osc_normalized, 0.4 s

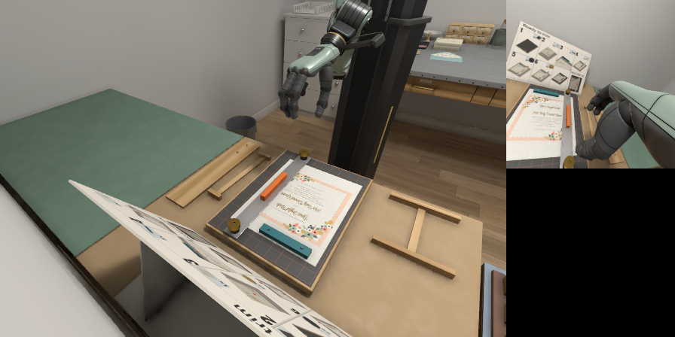R 387 259 186, 22 21 -95, 97 4 23, 69, tips 19 12 148, 30 100 149, 8 101 150, -13 48 80. Base. Camera 749 751 476, -31 -72 -62, -91 41 -4

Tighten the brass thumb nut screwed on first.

done
